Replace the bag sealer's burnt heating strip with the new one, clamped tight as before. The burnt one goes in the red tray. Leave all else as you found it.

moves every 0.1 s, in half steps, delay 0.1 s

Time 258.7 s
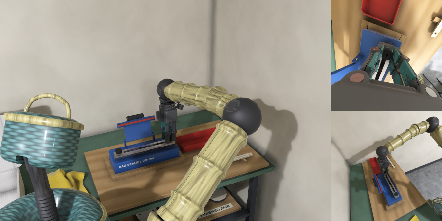C528 R498701580500600499559499419025e555623477

R500498504503392501500
R500498504503394501500
R498496505503394501500
R498496505503394501500e522542510
R498496505503392501500
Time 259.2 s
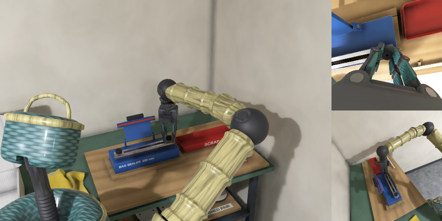C528 R498701580501600499600499506025e561633479

R496496506501392502500
R496496506501394502500
R495496504503392503500
R495496504503392503500
R493496503501392502500
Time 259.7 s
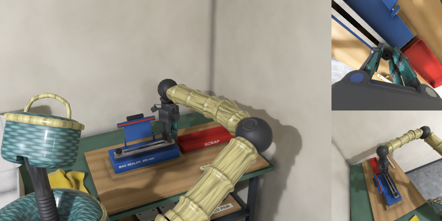C528 R499701580501600500549500587025e565641481

R493496503501392502500
R492496502501394502500
R494496501501392502500
R493496499501394502500
R493496499501392502500e510532507
